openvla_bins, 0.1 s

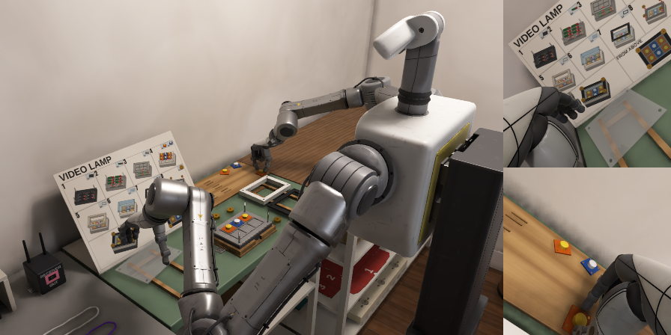R 36 2 1772, 0 90 45, -77 -28 58, 12, tips 15 31 134, 16 70 136, 7 47 80, -11 43 71. L -262 210 1153, -1 89 45, 77 29 -56, 104, tips 8 20 127, 25 -123 129, 7 -122 130, -12 -123 125. Base. Camera 830, 1 -89 -45

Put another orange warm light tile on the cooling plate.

128 129 128 128 128 128 15 127 130 128 128 127 128 128 128 128 128 128 128 128 128 128 128 128 128 255 128 128 128 128 128 128 128 128 128 128 128 128 128 128 128
